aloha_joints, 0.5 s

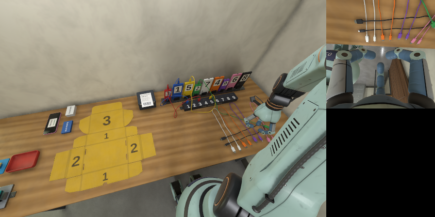R joints 51 17 120 -2 44 68, 204 -321 951, -17 -1 -98, -45 -89 9, 26, tips 0 -21 132, 18 11 132, -18 10 133. Torso joints 270. Base. Camera 44 193 1509, 56 -14 -82, -24 -97 0
[0.890, 0.297, 2.087, -0.040, 0.771, 1.186, 0.18, 0.000, -0.021, 0.132, 0.018, 0.011, 0.132, -0.018, 0.010, 0.133, 0.270, 0.000, 0.000, 0.000]

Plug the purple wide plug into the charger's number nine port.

[0.889, 0.295, 2.088, -0.040, 0.771, 1.187, 0.18, 0.000, -0.021, 0.132, 0.018, 0.011, 0.132, -0.018, 0.010, 0.133, 0.270, -0.013, -0.070, 0.002]
